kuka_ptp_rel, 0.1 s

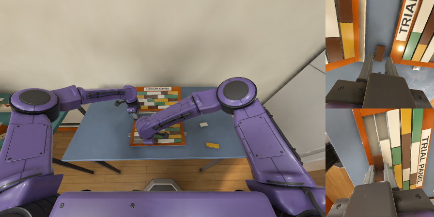R joints 106 -1 59 103 -71 -69 30, 380 71 50, 15 0 -99, 99 2 15, 22. L joints 103 30 52 83 -53 -72 -27, 559 184 50, 0 0 -100, -100 3 0, 31. Torso joints 816. Base. Head 0 52. Camera 126 0 666, 62 0 -78, 0 -100 0

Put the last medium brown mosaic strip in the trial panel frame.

R: PTP_REL {A1 -0.31, A2 -0.19, A3 -0.20, A4 -0.22, A5 -0.33, A6 0.19, A7 0.06}
R: GRIP(13.9)
L: PTP_REL {A1 -0.36, A2 -0.15, A3 -0.05, A4 -0.23, A5 -0.23, A6 0.31, A7 -0.10}
